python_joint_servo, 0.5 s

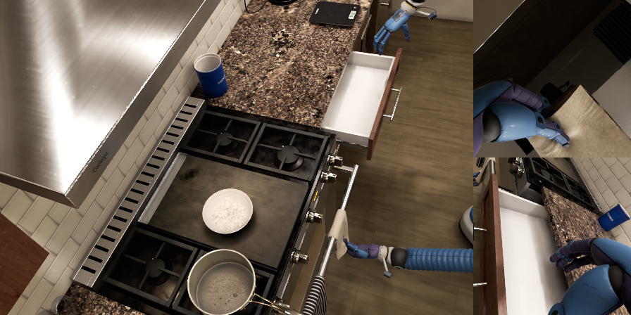R joints 56 123 -45 122 106 -47 10, 453 -663 999, 0 0 -100, 100 0 0, 116, tips 15 -27 139, 23 111 142, 6 111 142, -11 111 137. L joints 72 6 -111 45 -85 -44 -8, 983 -119 616, 54 -44 72, -56 46 69, 0, tips 14 -37 144, 23 -46 143, 5 -45 143, -10 -42 138. Torso joints 227. Camera 1418 565 2310, -9 -61 -79, -92 36 -17
right.servo_j([0.970, 2.145, -0.788, 2.134, 1.850, -0.818, 0.168])
right.gripper.move(0.116)
right.move_thumb(0.015, -0.027, 0.139)
right.move_index(0.023, 0.111, 0.142)
right.move_middle(0.006, 0.111, 0.142)
right.move_ring(-0.011, 0.111, 0.137)
left.servo_j([1.263, 0.100, -1.932, 0.790, -1.484, -0.775, -0.134])
left.gripper.move(0.000)
left.move_thumb(0.014, -0.037, 0.144)
left.move_index(0.023, -0.046, 0.143)
left.move_middle(0.005, -0.045, 0.143)
left.move_ring(-0.010, -0.042, 0.138)
torso.move(0.227)

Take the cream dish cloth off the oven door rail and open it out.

right.servo_j([0.971, 2.147, -0.788, 2.134, 1.851, -0.818, 0.168])
left.servo_j([1.411, 0.287, -2.037, 1.104, -1.560, -0.709, -0.048])
left.move_thumb(0.017, -0.065, 0.139)
left.move_index(0.019, -0.031, 0.135)
left.move_middle(0.005, -0.035, 0.138)
